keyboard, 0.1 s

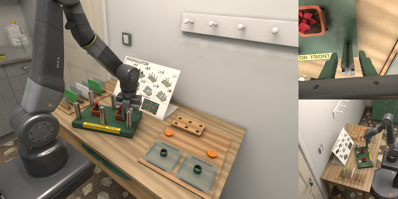R -78 498 687, 0 100 0, 98 0 -22, 42. Base. Camera 600, 2 50 87, 100 -4 0

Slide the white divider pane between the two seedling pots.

> r10
